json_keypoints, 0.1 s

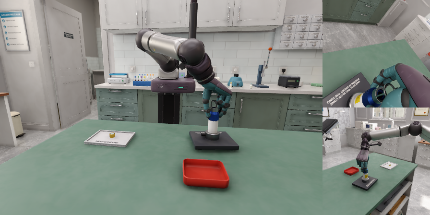R 607 209 956, 1 0 -100, -47 88 -1, 28, tips 16 26 124, 24 69 125, 6 68 125, -10 43 56, -22 42 51. Camera 1222 88 1131, -96 -11 -25, -11 99 1
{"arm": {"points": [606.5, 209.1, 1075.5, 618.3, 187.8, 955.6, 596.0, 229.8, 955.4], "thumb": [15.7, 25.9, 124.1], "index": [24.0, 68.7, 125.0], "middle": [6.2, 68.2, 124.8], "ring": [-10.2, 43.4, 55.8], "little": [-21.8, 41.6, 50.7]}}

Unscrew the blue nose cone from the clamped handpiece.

{"arm": {"points": [606.8, 210.0, 1076.4, 616.9, 197.4, 956.4, 597.1, 222.7, 956.4], "thumb": [15.5, 49.8, 116.1], "index": [22.1, 57.5, 121.9], "middle": [6.1, 58.9, 121.6], "ring": [-10.3, 43.7, 55.5], "little": [-21.4, 41.6, 50.7]}}
